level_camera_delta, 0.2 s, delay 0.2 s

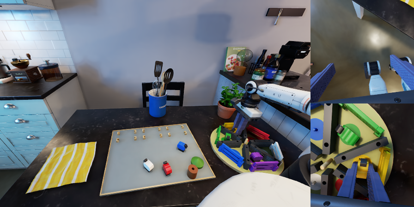R 441 480 510, 0 100 0, -3 0 100, 21. L -362 325 22, 0 100 0, 74 0 67, 128. Base. Head -42 31. Camera 525, 0 51 86, 100 0 0

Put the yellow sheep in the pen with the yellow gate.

R500501500500500500515 L500500500
